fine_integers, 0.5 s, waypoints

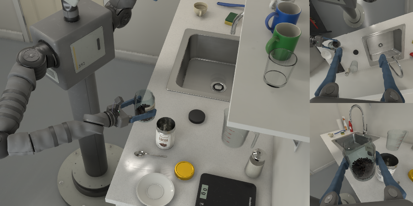R 446 -15 165, 19 95 -25, 98 -18 5, 84. L 323 241 538, 0 0 -100, 0 100 0, 124. Camera 1121 -766 1276, -43 52 -73, 76 65 2
44600,-1516,16523,-15260,-13214,-12367,8411,32341,24117,53793,4,-31414,6,12400

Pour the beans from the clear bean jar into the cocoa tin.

56771,-2720,21414,-13888,-17448,-17817,7400,32347,24115,53795,0,-31417,15,12400
